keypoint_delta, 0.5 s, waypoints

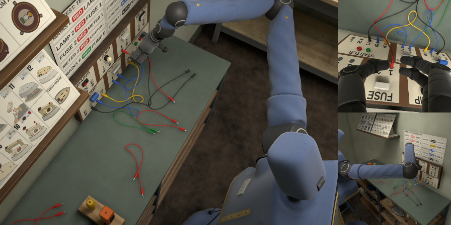R -59 1194 967, -44 87 21, -37 4 -93, 23, tips 0 -23 159, 15 22 160, -15 22 160. Base. Camera 1489, 6 87 48, 100 -7 0

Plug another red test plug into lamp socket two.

R542538487492502485547521475t500500500i500500500m500500500
